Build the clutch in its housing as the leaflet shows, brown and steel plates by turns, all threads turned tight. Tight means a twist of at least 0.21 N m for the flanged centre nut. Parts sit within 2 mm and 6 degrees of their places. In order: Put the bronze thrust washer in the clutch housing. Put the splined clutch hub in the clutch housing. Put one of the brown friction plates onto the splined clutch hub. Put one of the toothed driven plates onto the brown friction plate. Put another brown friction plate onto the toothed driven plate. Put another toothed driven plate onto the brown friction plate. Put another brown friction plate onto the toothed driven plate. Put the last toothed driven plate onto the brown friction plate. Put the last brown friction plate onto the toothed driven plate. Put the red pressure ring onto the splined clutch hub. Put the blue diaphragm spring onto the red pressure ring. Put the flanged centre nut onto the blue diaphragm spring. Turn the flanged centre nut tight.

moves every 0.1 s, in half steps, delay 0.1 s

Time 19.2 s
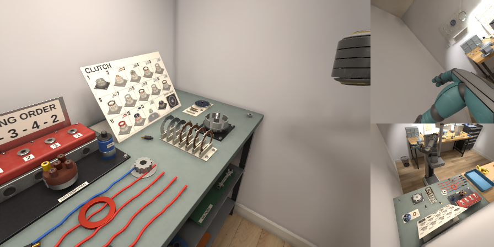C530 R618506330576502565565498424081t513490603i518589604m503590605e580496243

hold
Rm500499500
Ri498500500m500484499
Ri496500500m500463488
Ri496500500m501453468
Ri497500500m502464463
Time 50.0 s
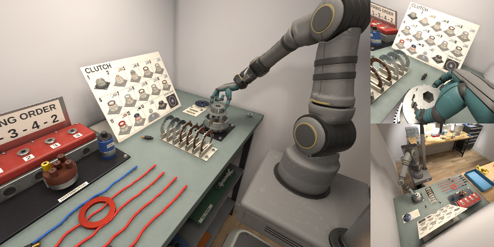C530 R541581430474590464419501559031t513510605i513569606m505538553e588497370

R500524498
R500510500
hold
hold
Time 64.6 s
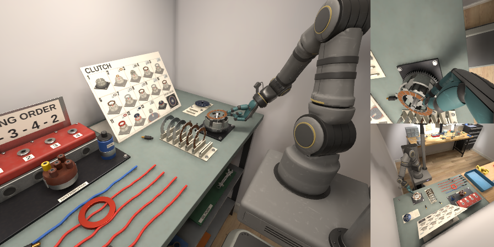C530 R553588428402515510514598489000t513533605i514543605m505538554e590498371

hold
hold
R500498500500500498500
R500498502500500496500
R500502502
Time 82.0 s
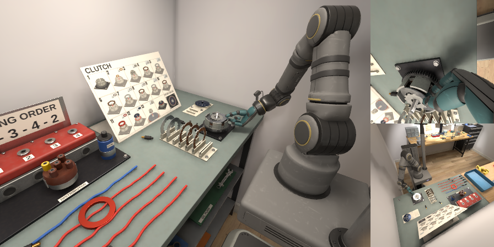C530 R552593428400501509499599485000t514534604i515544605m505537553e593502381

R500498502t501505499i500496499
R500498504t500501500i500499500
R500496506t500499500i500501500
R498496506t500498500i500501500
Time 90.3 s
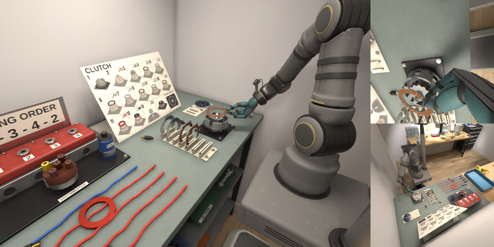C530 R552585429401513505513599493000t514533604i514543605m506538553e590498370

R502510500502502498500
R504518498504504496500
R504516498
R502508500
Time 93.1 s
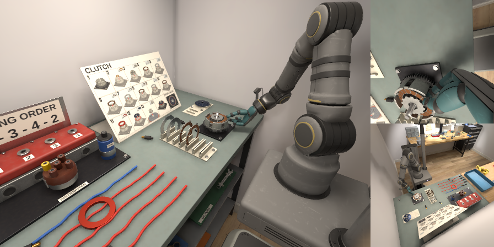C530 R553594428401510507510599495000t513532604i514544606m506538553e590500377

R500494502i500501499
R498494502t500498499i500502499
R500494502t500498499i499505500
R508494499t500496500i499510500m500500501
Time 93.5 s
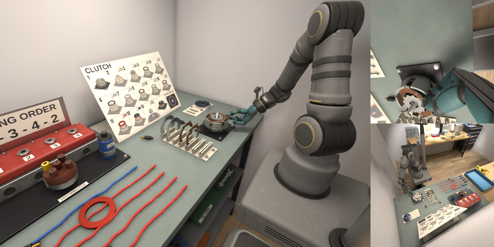C530 R553593429401510507510599495000t513530604i514543605m506538553e590500376

R516496499t500496500i499513499m500499504
R522498498i499508499m500498506
R520498499t500499500i500503499m500499506
R516492499504494498500t500501500i500499500m499501503
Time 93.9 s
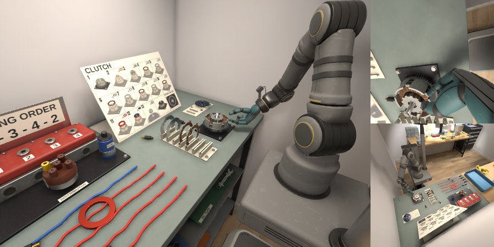C530 R556592428401510507510599495007t513525604i513553605m506536558e591500376

R508482499510488497500m500500502
R502468502518480495500m500500502
R494456502526470492500
R486448501535460487500m500500502
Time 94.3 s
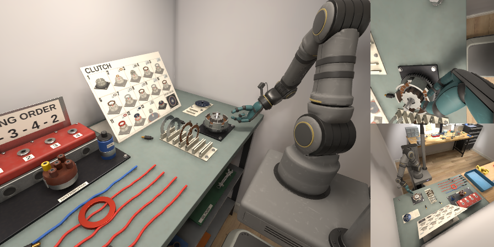C530 R558589428401511501511599501005t513526604i513552605m506537561e591499374

R474446498541454485500
R462452495545450485500
R451462491547448485500
R441470490547446485500
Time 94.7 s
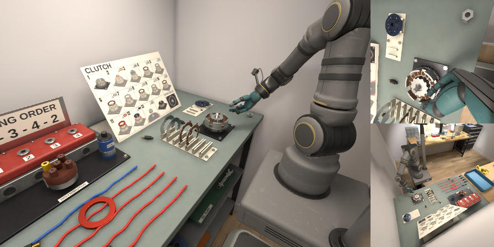C530 R553580427406524476516593532005t513527604i513552605m506537563e591496366

R433476487547446485500
R425478485545448485500
R420482482545448485500
R415482482547448485500
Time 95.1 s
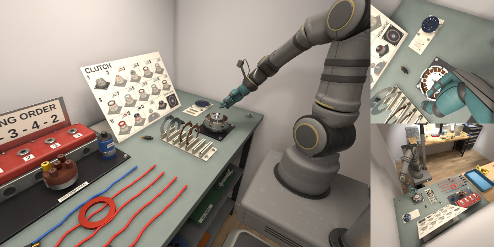C530 R543576424419541458510580559005t513527604i513552605m506537563e590495361

R412484480547448485500
R408484478547448487500
R408484478547448487500
R408484476547446485500
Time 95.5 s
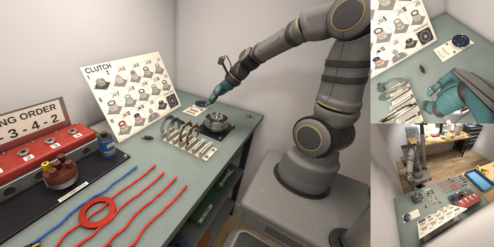C530 R528574420440562449493559580005t513527604i513552605m506537563e589495358

R410484476545446485500
R414486478545448485500
R418488478547448485500
R424490479547448485500
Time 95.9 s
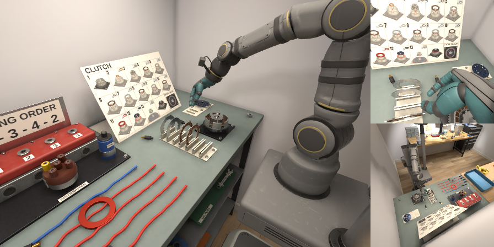C530 R513572416464581454469536588005t513527604i513552605m506537563e586495359

R432494479547448485500
R441500482545448487500
R451504483545448487500
R463508487543452487500
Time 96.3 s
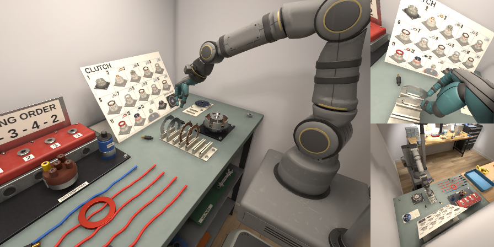C530 R500571412487596475439513579005t513527604i513552605m506537563e582496360

R473512490539456487500
R483512493531466490500
R492510497522474492500
R498504498512486495500
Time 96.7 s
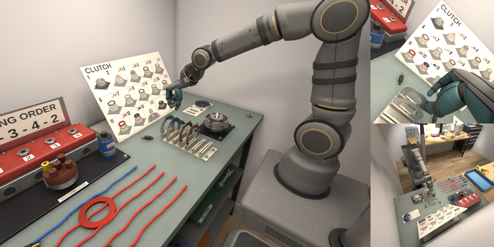C530 R495573411498600496422501562005t513527604i513552605m506537563e580496361

R500502500
R500500502502498500500
R500500502
hold
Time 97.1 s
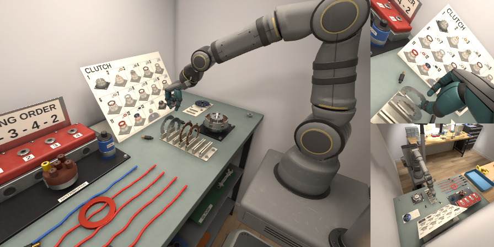C530 R495574411500600500419500558005t513527604i513552605m506537563e580497361

R500502502
R502522502
R506542502498500502500
R506548500
R504540502
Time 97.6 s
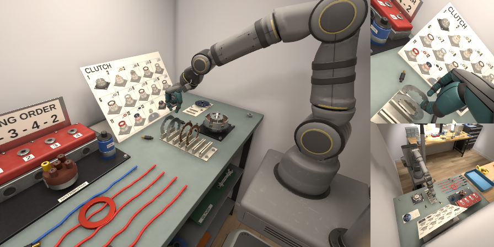C530 R495577411500600499419500558005t513527604i513552605m506537563e579497361

R502532500
R500526502
R500516500
hold
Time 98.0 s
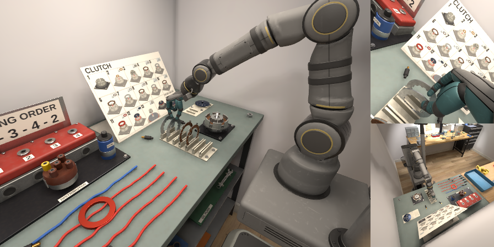C530 R496584411499600499419500558005t513527604i513552605m506537563e577497363

hold
hold
R500500502
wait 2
R502500504
hold
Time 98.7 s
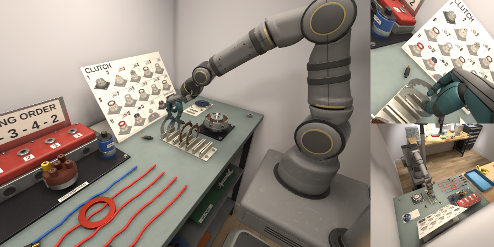C530 R496585411499600499419500558005t513527604i513552605m506537563e577498363

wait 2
Rt500501500i500499500
Rt500504500i500497500
hold
Ri500497500
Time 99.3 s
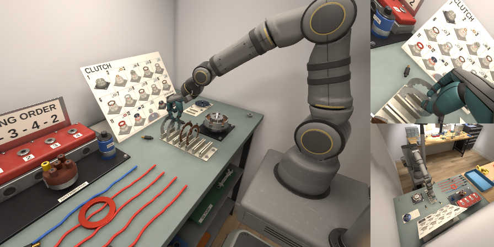C530 R496585411499600499419500558002t513528604i513550605m506537563e577498364

Rt499503500i500497500
Rt499503500i500497500
Rt500503500i501496500
Rt500504500i500496500
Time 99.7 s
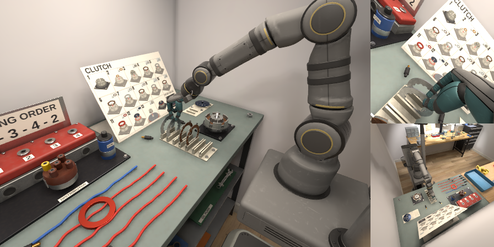C530 R496585411499600499419500558000t512532604i514547605m506537563e577498364

Ri500496500
Rt500501500i500499500
Rt501504498i501495498m500500499
Rt501508497i501492496m500500497
hold
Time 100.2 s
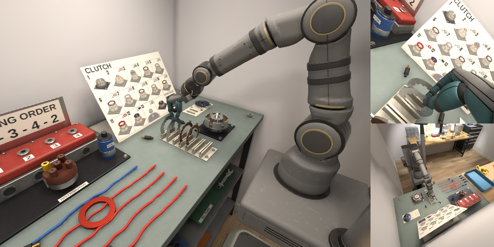C530 R496585411499600499419500558000t513533604i514545605m506537562e577498364

Rt501508497m500500497
R500496502m500500497
R500482500
R500468500i501492498m500500497
R500458500
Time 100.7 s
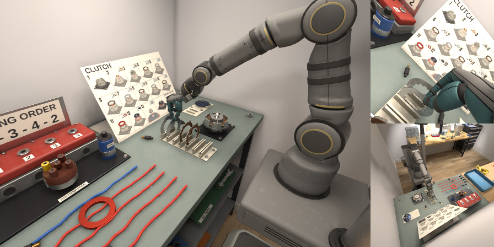C530 R496585411499600499419500558000t513534604i514545605m506537558e577498363

R498458502
R498470502m500500498
hold
hold
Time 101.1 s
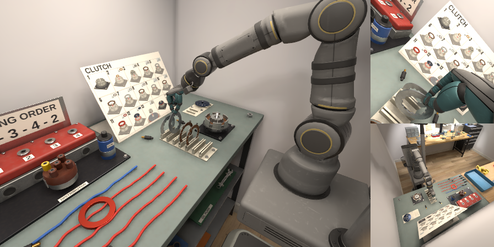C530 R496577411499600499419500558000t513534604i514544605m506537555e580497361

Rm500501498
hold
R502498500500502500500
R500488502496512494500
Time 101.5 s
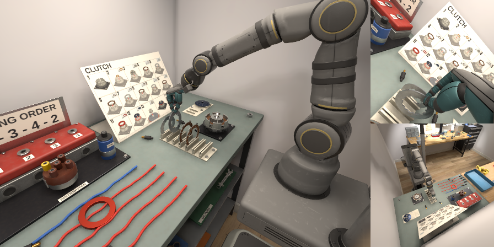C530 R496577411499600499419500558000t513534604i514544605m506538553e580497361

R500476504491524489500
R502458506487538483500
R509446509482550479500
R519440513476558478500
